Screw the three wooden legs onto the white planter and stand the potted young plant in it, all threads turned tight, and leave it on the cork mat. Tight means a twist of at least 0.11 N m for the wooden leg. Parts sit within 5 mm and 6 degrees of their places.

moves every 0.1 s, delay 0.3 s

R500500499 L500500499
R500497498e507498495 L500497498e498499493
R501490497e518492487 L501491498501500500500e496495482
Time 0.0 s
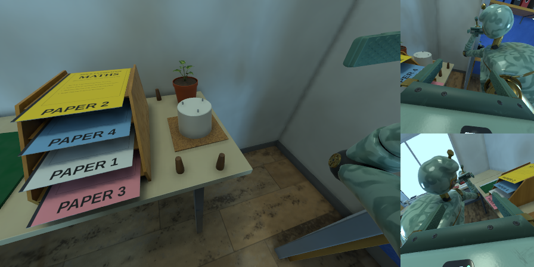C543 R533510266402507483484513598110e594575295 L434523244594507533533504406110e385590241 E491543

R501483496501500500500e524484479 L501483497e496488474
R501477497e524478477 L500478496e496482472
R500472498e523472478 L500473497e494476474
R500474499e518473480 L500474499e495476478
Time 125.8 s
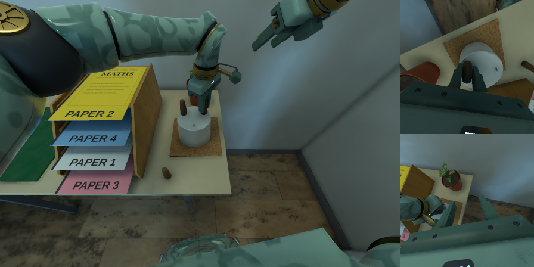C553 R543543352473577558591500542055e617530289 L505588340501600502442502418022e450523292 E490553

L500500500500498500500
hold
hold
hold
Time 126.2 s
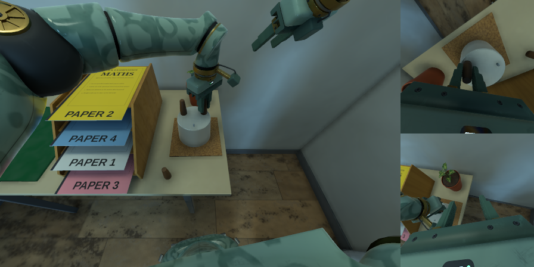C553 R543543352473577558591500542055e617530289 L504588340501600502432502427022e450523292 E490553

hold
L500501499500502500500
L500503499500508500500
L500504500500513500500
L499505500
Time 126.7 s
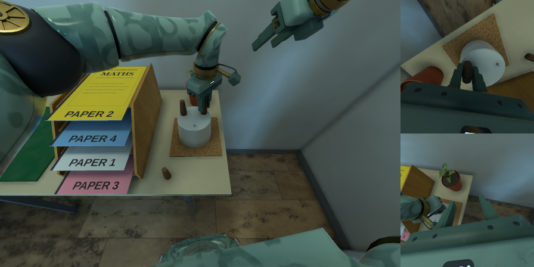C553 R543543352473577558591500542055e617530288 L504588340501600501435502424022e451523291 E490553

hold
hold
L500505500500501501500
L500505500500504501500
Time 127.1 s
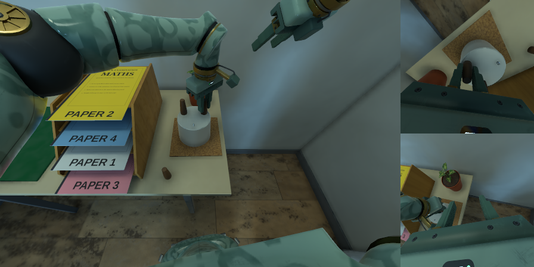C553 R543543352473577558591500542055e617530289 L505588340501600502426502432022e450523292 E490553

L499506500500509500500
L499506500499508500500
hold
hold
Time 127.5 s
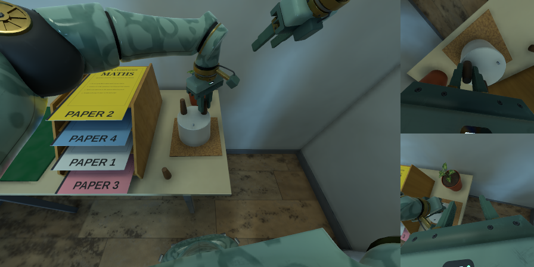C553 R543543352473577558591500542055e617530289 L505588340501600502424502435022e451523292 E490553

L500500500500501500518
hold
L499500500
hold
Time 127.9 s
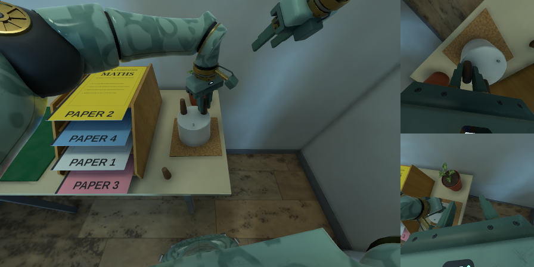C553 R543543352473577558591500542055e617530289 L505588340501600502421502439023e451523292 E490553

hold
hold
hold
hold
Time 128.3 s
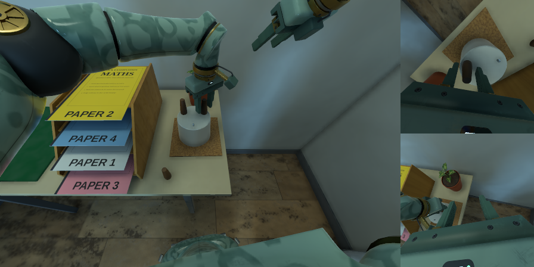C553 R543543352473577558591500542055e617530288 L504588340501600502420502439040e450523291 E490553

L500494499
L500488499
L499477499501499500500
L496469499502496499500
L487466497506486495500
R499500499 L477468494510476491500
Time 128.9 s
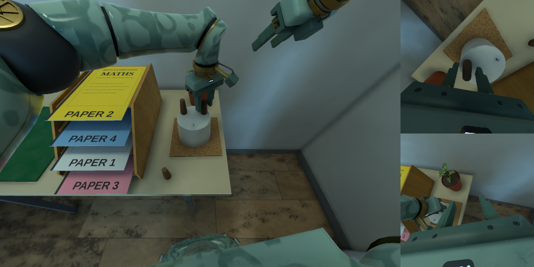C553 R543543352473577558591500542055e617530288 L504586340501600502420502439040e450522291 E490553

R493503495500498499500 L469473492512469487500
R486508490500495499500 L466479491512465485500
R475515483500491499500 L464483490509464484500
R466522476500487498500 L462483489507462483497
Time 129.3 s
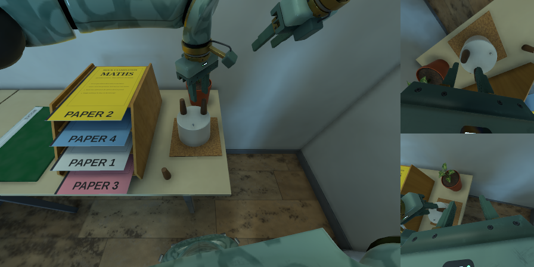C553 R543543352473577558591500542055e617530288 L499572339507599511435513425040e438512288 E490553

R458528470500484497500 L460481488505460482500
R455530467501483497500 L459481488503460482500
R455530465501482498500 L458481488502461481500
R456530463502481498500 L458481487501461480500
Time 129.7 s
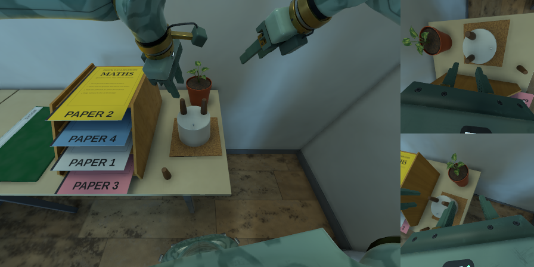C553 R533550345467577554584498554055e615532291 L483563335517593533489535407038e412508280 E490553

R458530462502481498500 L459481487501462479500
R458531461501481498500 L459481488501462477500
R459531460500480498500 L463482489501466478500
R461531458499479498500e471513516 L468485490501472480500
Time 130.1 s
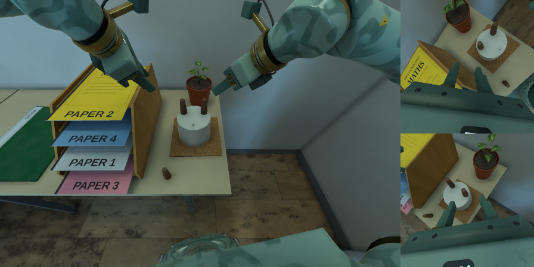C553 R513563330456578546567494574055e608537298 L464555330519586548552532421037e392509267 E490553

R463531457498478498500e469514515 L478490493500481485500
R464531456496477498500e467517513 L488494496500488491500
R466532457494477498500 L495497498500494496500
R471531460494479498500
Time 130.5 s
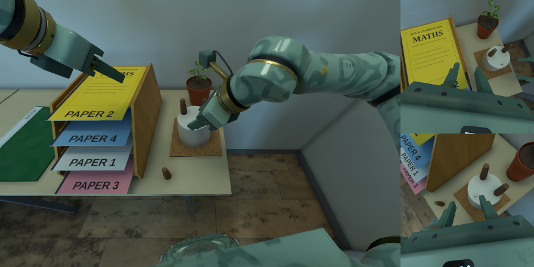C553 R493579310446579529537492593055e592545308 L446546325520578560592506462037e377516251 E490553

R481528472495485499500
R491523486497492500500 L500500500
R498516496
R500509499
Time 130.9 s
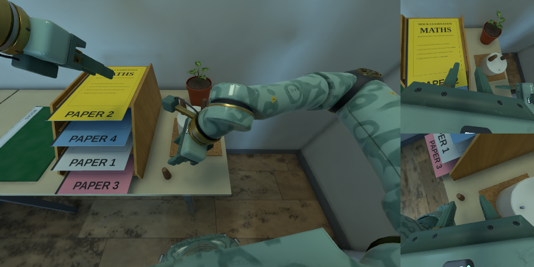C553 R480591293444582507508498600055e581551311 L444545324520577561595500470037e376516250 E490553

R500504500
hold
hold
hold
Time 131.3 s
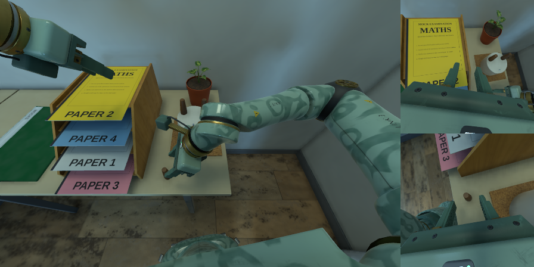C553 R478599289443582500501500600055e578557311 L444545324520577561595500469037e376516250 E490553

hold
R498502500500500500497
R494506499500500500492
R489512498
R486518499
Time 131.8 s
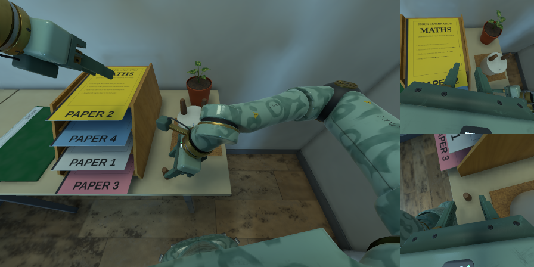C553 R477599290443582500501500600053e578557311 L444546324520577561595500469037e376516250 E490553

R486523499
R487525499
R490519500
R494512500
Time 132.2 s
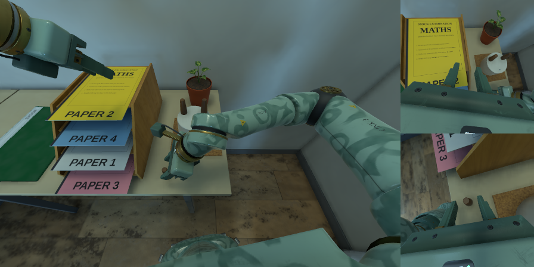C553 R472606289443582500501500600047e574561311 L444546324520577561595500469037e376516250 E490553

R497506499
R498503500
hold
hold
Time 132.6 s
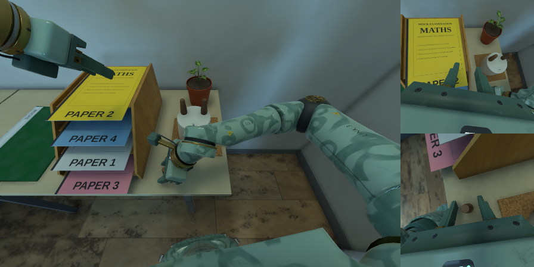C553 R469614289443582500501500600047e570566310 L444545324520577561595500469037e376516250 E490553

hold
R500501499501500500486
R499502498501500500460
R499501498500500500465
hold
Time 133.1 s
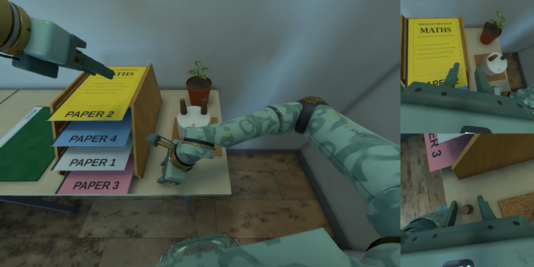C553 R468614289443582500501500600047e569567310 L444546324520577561595500469037e376516250 E490553

hold
R500500499
R500495499
R500487499
R500474500
R502463502500501500500
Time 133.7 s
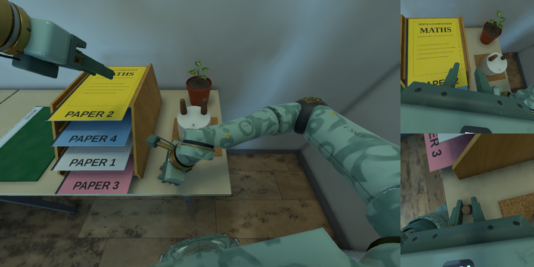C553 R468615289443582501501499600020e569567310 L444546324520577561595500469037e376516250 E490553

R510458509500506499500
R519457518500510498500
R528460529499515498500
R534464537499519499500
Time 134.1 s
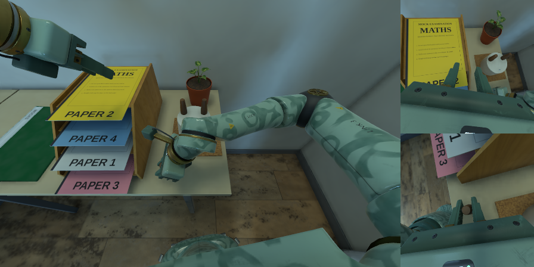C553 R468604289443582501502500600020e569561311 L444545324520577561595500469037e376516250 E490553

R537467539500521500500
R539467539501521500500
R539467539501521500500e533476489
R537469538501520501500e530479488
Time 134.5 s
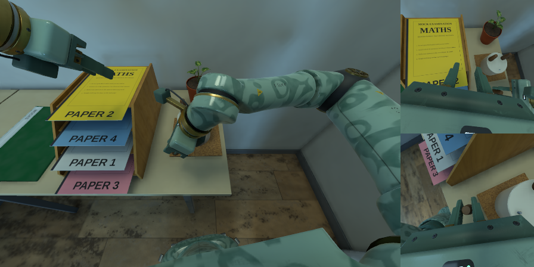C553 R479587301446584512523500597020e579550312 L444546324520577561595500469037e376516250 E490553

R527483529501515501500
R517496518500510501500
R509503509500505500500
R503505503
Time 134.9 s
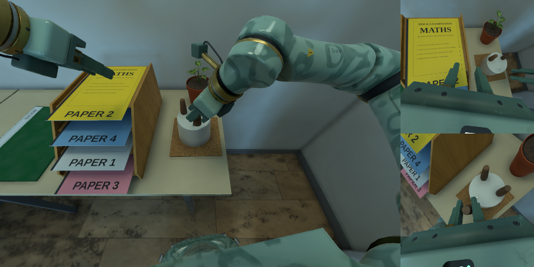C553 R496573318452583529552500586020e594540307 L444545324520577561595500469037e376516250 E490553

R500503500
hold
hold
hold
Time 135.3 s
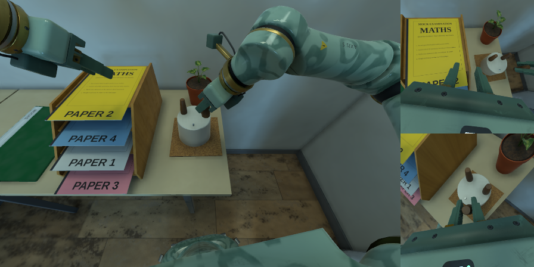C553 R501573323455583533559500581020e597540305 L444545324520577561595500469037e376516249 E490553

hold
R497502500
R494505501
R489509503
R485513504
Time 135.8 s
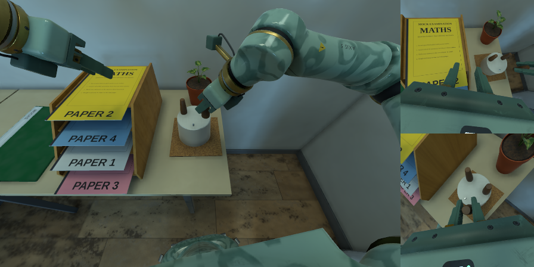C553 R501573323455583533559500581020e597540305 L444545324520577561595500469037e376516249 E490553

R484515505
R485516504
R489514503
R494511502
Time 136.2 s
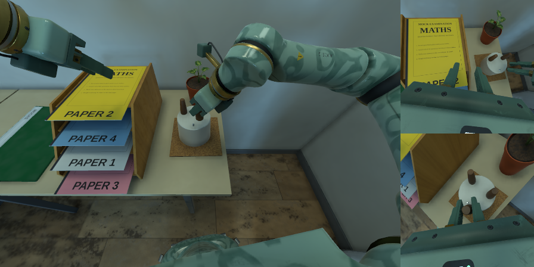C553 R495578325455583533559500581020e593542307 L444545324520577561595500469037e376516249 E490553

R498506500
R499503500
hold
hold
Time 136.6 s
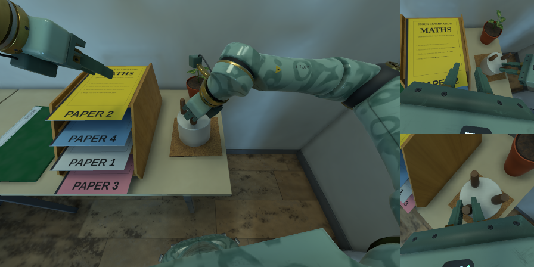C553 R491584326455583533559500581020e589546309 L444545324520577561595500469037e376516249 E490553

R501499499
hold
hold
hold
R500500499
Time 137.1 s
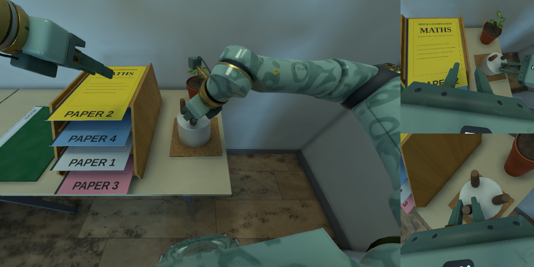C553 R491585326454583533559500581020e588547309 L444545324520577561595500469037e376516249 E490553

R501502498
R501503498
R500502499
R500501499
R500501500
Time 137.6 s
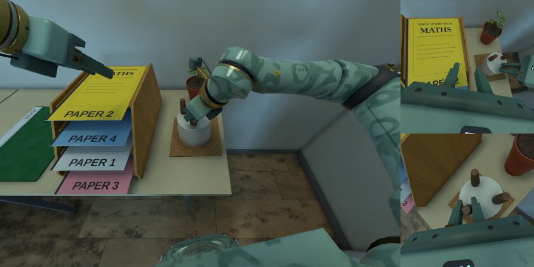C553 R491585326454583533559500581020e589547309 L444545324520577561595500469037e376516249 E490553

R500502500
hold
R501502499500501500500
hold
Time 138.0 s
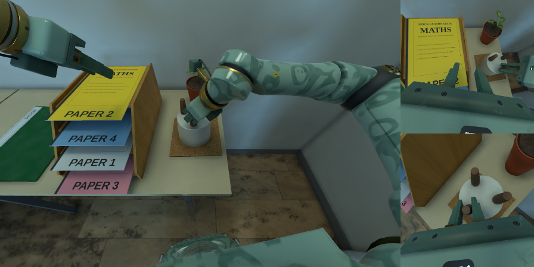C553 R491586326454582533559500581020e589548309 L444545324520577561595500469037e376516250 E490553

hold
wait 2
R500501499
hold
hold
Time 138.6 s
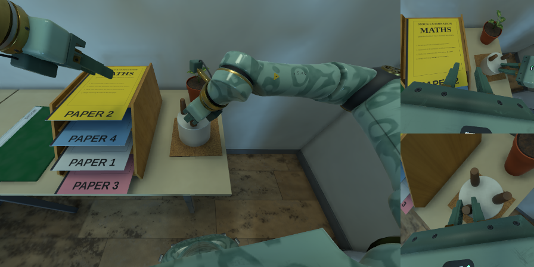C553 R491586326454582534560500580020e589548309 L444545324520577561595500469037e376516249 E490553

hold
hold
R501501500500499500500
hold
R500502499
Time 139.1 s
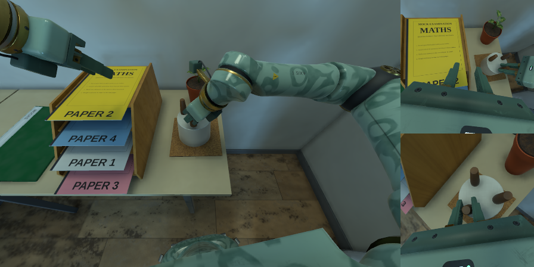C553 R491586326455582534560500580020e589548309 L444545324520577561595500469037e376516249 E490553

R500502499
R500502499
hold
hold
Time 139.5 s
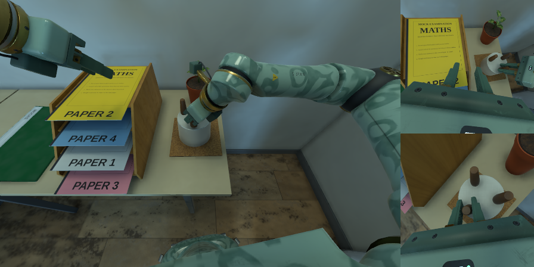C553 R491587326454582534559500581020e589548309 L444545324520577561595500469037e376516249 E490553

R500500500500500500500
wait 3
R500500500500500500526
hold
hold
R500499499
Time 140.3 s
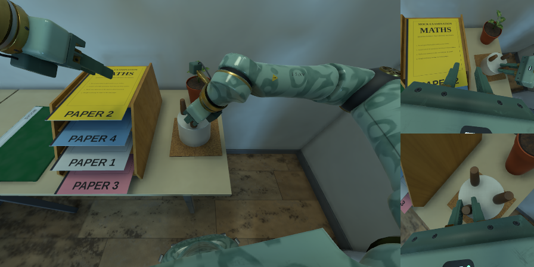C553 R491587326454582534559500581022e589548309 L444545324520577561595500469037e376516250 E490553

R501499499500499498500
R501501498499495494500
R502502497498490489500
R503503496496484481500
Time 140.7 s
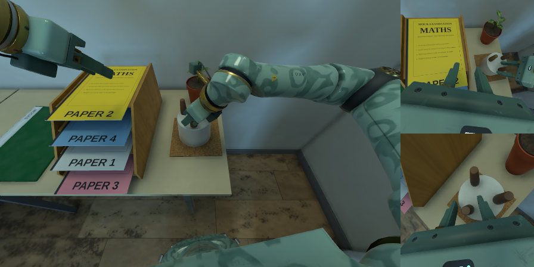C553 R491587326455583533559500581046e589548309 L444545324520577561595500469037e376516249 E490553

R504502496494479477500
R504501496492475476500
R504500495492471478500
R504499495493466481500
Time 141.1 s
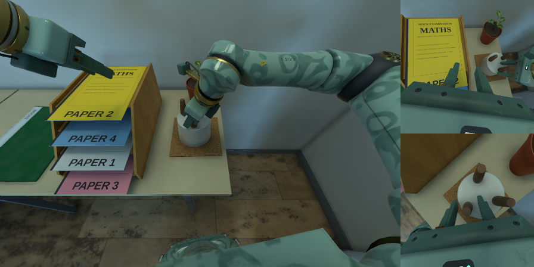C553 R492589325469592522542492591046e584543311 L444545324519577561595500469037e375516249 E490553

R503499497495461485500
R502499498497456492500
R501499499499453497500
R501499500501452499500
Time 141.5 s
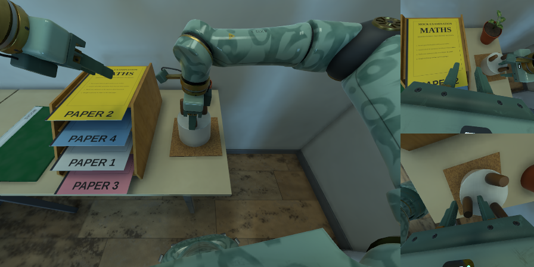C553 R494589323495600503494497600046e571531313 L444545324519577561595500469037e376516249 E490553

R500499500501452500500
R500500499500451501500
R500499499500451501500
R500499499501451501500
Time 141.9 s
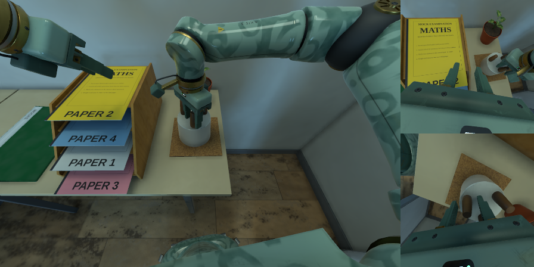C553 R495589323500600500430500571046e566526312 L444545324520577561595500469037e376516249 E490553

R500499499501452501500
R500499499501453500500
R500499500501458500500
R500500500500469500500
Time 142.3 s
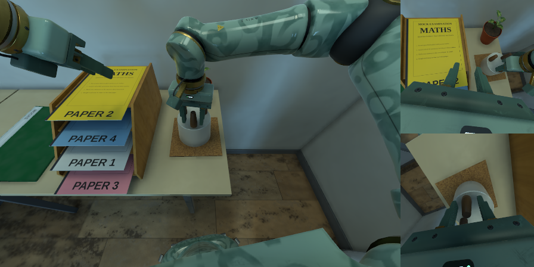C553 R495589323500600500400500505046e566523312 L444545324520577561595500469037e376516249 E490553

R500500500500480500500
hold
R500499499
R500499499500500500500
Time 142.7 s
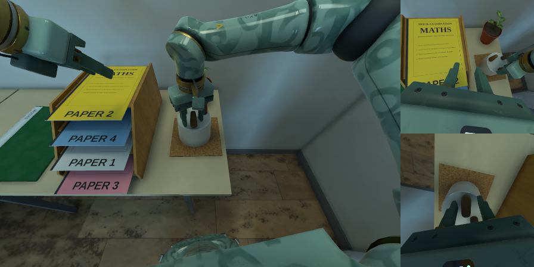C553 R495589323500600500413500451046e566521311 L444545324520577561595500469037e376516249 E490553

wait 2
R501500500500500500485
R502500500
R502499500500500500460
R501499499500500500469
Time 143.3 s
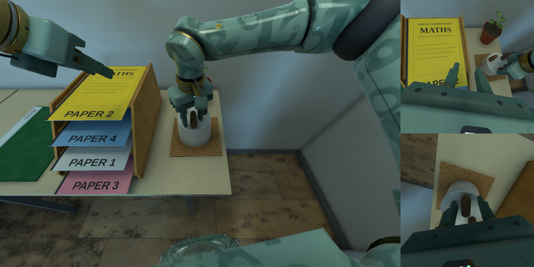C553 R495589323500600500415500448046e565521311 L444545324520577561595500469037e376516249 E490553

R501500499
R501501499
R501503499
R501505500
hold
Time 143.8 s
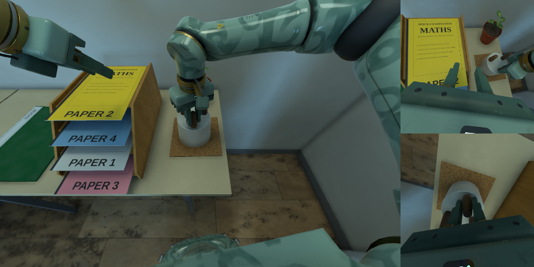C553 R495589323500600500415500447022e566521311 L444545324520577561595500469037e376516250 E490553

hold
R501504499500509500500
R501504499500529500500
R501504500499545499500
R501504500499551499500
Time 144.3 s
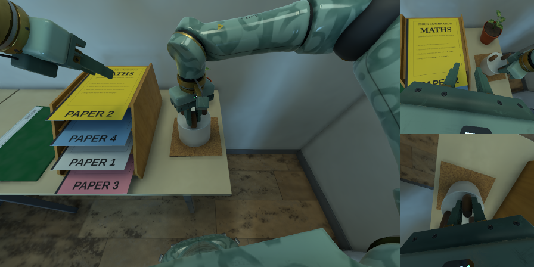C553 R495589324500600500415500448022e566521311 L444545324520577561595500469037e376516250 E490553

R501504499499552499500
R501504499499552499500
R501504499499553499500
R501504500499553499500
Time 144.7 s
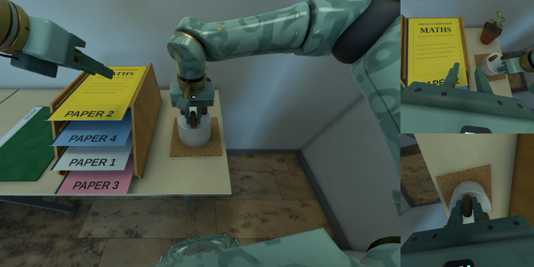C553 R495589324500600500400500503022e566523312 L444545324520577561595500469037e376516250 E490553

R501504500498552499500
R501504500498552499500
R501504500498553499500
R501504499498553499500
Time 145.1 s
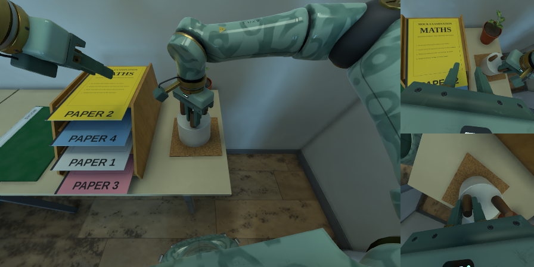C553 R495589323499600501432499573022e567525312 L444545324520577561595500469037e376516250 E490553

R501504499498553499500
R501504500498553499500
R501504500498553500500
R501504500498552500500
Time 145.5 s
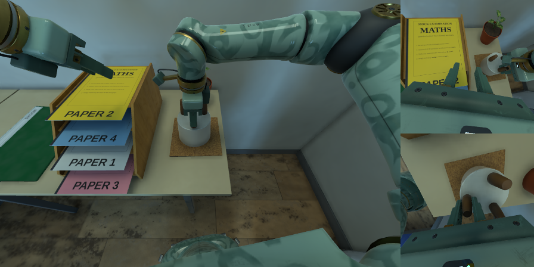C553 R495589323500600501503499600022e567528313 L444545324520577561595500469037e376516250 E490553

R501504500498553500500
R501505500498553500500
R502505500499552500500
R502504500499553500500
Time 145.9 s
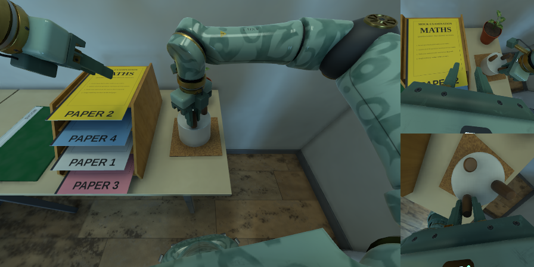C553 R495589323500600501573500568022e567531313 L444545324520577561595500469037e376516250 E490553

R502504500499553499500
R501504500499552499500
R501505500499552499500
R502505500499553499500
